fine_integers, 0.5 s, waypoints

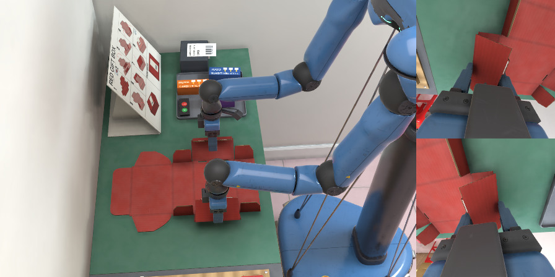R 508 -118 72, 0 8 -100, -1 -100 -8, 56. L 509 160 72, 1 -8 -100, 0 -100 8, 56. Base. Camera 549 1071 1529, -1 -64 -77, -100 5 -3
50846,-11799,7168,-30585,129,-27,5605,50901,15989,7198,30626,13,98,5629,0,0,0

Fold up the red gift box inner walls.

50869,-8727,8292,-30374,2,-8,5478,50905,12897,8282,30402,-6,-11,5514,-3,-4,-1
